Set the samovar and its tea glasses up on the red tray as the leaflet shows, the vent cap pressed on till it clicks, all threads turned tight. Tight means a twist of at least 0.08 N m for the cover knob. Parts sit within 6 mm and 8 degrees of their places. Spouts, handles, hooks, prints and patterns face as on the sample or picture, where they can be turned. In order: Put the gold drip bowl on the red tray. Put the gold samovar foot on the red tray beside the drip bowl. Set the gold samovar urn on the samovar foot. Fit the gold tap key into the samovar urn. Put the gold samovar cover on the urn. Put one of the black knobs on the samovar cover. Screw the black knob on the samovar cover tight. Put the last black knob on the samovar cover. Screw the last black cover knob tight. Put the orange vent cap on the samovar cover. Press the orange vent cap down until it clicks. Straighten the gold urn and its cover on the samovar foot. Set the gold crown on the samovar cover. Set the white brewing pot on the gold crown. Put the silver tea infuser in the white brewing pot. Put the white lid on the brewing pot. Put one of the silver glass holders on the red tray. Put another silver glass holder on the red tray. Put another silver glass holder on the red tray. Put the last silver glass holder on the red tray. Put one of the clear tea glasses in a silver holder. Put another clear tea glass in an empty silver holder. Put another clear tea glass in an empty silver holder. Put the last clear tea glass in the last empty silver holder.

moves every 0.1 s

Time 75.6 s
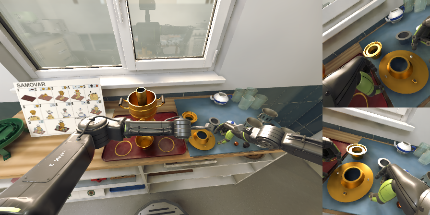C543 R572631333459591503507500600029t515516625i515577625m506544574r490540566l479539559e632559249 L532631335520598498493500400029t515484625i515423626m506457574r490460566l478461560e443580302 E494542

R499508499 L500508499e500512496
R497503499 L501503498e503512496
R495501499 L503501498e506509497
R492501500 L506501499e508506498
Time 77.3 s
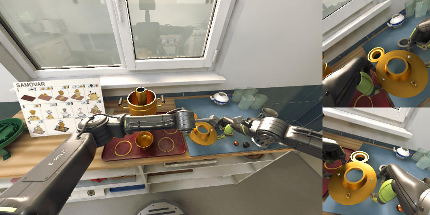C543 R567617333460592504508500600029t510517624i513578625m506544569r490540562l479539556e632559249 L531617336519598499495500400025t510480623i514424625m506456569r490460561l479460554e445578303 E494542

R464453500t505503500i502495500r500501498l500501498 L478452498t506500501i502503500m500500497r500499498l500499499e477471506
R457457501t505502500i502496500l500501499 L471457499t505500501i502502500m500500499e472479502
R453461501i502496500m500500501r500501501l500500501 L467461499t505500500m500500501r500499501l500500501e469481500
R451463501t505502500i502497500m500500502r500500502 L465462499i502502500m500500503r500500502l500501502e467481498
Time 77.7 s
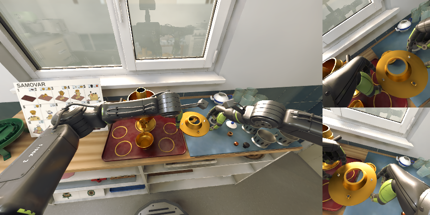C543 R552601334460592504508500600030t510516624i513579625m506544569r490541561l479540555e630557258 L517601336519598499495500400028t509483624i513423625m506456568r490459560l479460554e432568304 E494542

R452464501t505501500m500500503r500500502l500499502e486486543 L465463499t506500500i502502500m500500503r500500503l500501503e468482496
R452462501r500500502 L464462499i502502500m500500503
R452462500t506503501i502496500 L464463499i502502500r500500502l500500502
R452463501t506505501i502495500 L464463499m500500502
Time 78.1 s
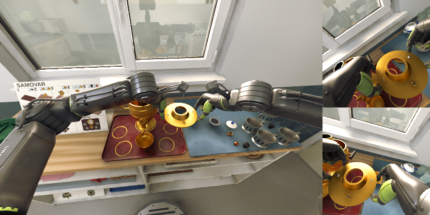C543 R534586335460592503508500600030t509516624i513579625m506543571r490541563l478539557e623551276 L500587337519598499495500400030t509484624i513422625m506457571r490459563l479461557e417562300 E494542

R452464502t506505500i502494500m500500499r500500499l500501499 L464463500r500500502
R452464503501499501500i502495500m500500498r500500498e467473539 L464464502t506498500i502504500r500500501
R452465504t506503500i502496500m500500499e464472536 L464465504t506496500i502505500r499500500
R451467507t506502500l501500500e460473534 L463466506i502506500m500500498r499500498l501500499
